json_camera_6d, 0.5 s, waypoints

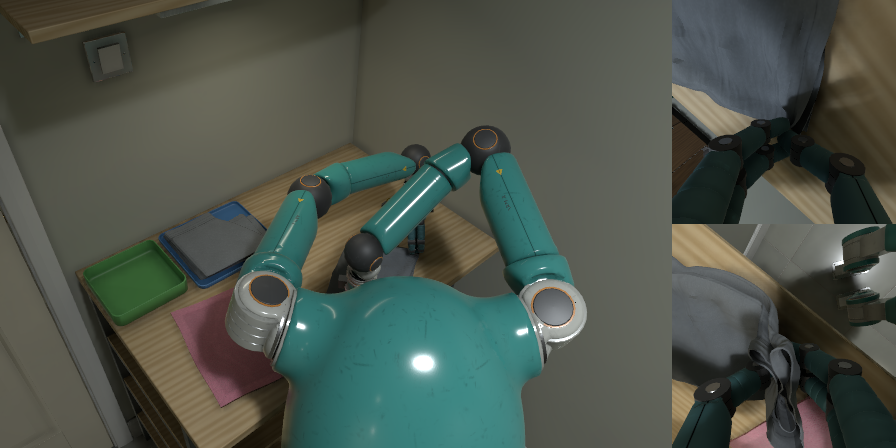R 50 190 1221, 0 59 81, -16 80 -58, 0, tips 0 -10 145, 12 4 147, -12 5 147. L 203 61 1408, 7 91 42, 14 -42 89, 0, tips 0 3 144, 12 -3 147, -12 2 145. Base. Camera 1820, 4 -74 -67
{"right": {"position": [0.050, 0.190, 1.221], "rotation": [0.987, 0.134, -0.092, -0.163, 0.799, -0.579], "gripper": 0.000, "thumb": [0.000, -0.010, 0.145], "index": [0.012, 0.004, 0.147], "middle": [-0.012, 0.005, 0.147]}, "left": {"position": [0.203, 0.061, 1.408], "rotation": [-0.987, 0.003, 0.158, 0.142, -0.425, 0.894], "gripper": 0.000, "thumb": [0.000, 0.003, 0.144], "index": [0.012, -0.003, 0.147], "middle": [-0.012, 0.002, 0.145]}, "base": [0.000, 0.000, 0.000]}

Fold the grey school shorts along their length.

{"right": {"position": [0.050, 0.190, 1.221], "rotation": [0.987, 0.135, -0.093, -0.163, 0.799, -0.579], "gripper": 0.000, "thumb": [0.000, 0.016, 0.131], "index": [0.012, -0.016, 0.136], "middle": [-0.012, -0.016, 0.136]}, "left": {"position": [0.203, 0.064, 1.412], "rotation": [-0.987, 0.004, 0.158, 0.142, -0.426, 0.893], "gripper": 0.000, "thumb": [0.000, -0.011, 0.137], "index": [0.012, 0.011, 0.140], "middle": [-0.012, 0.011, 0.140]}, "base": [0.000, 0.000, 0.000]}
